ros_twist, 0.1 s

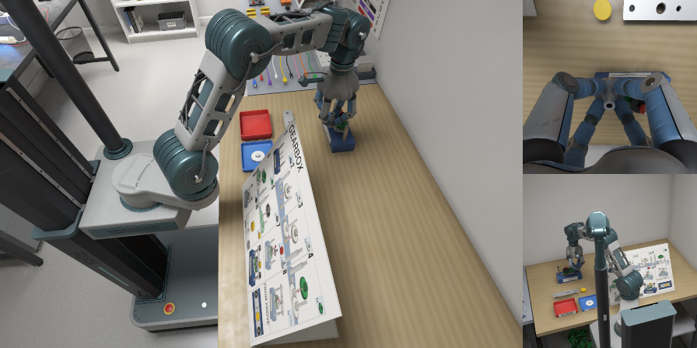R 611 156 981, 1 0 -100, 71 70 0, 23, tips 0 -21 158, 21 0 158, 0 20 158, -21 0 158. Base. Camera 372 -467 1553, 1 61 -80, 99 -9 -5

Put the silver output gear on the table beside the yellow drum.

twist: {linear: {x: -0.105, y: -0.092, z: -0.144}, angular: {x: 0.00, y: 0.00, z: 0.00}}
gripper: {position: 0.008}
thumb: {thumb_x: 0.000, thumb_y: 0.000, thumb_z: 0.000}
index: {index_x: 0.000, index_y: 0.000, index_z: 0.000}
middle: {middle_x: 0.000, middle_y: 0.000, middle_z: 0.000}
ring: {ring_x: 0.000, ring_y: 0.000, ring_z: 0.000}
cmd_vel: {linear: {x: 0.000, y: 0.000}, angular: {z: 0.00}}
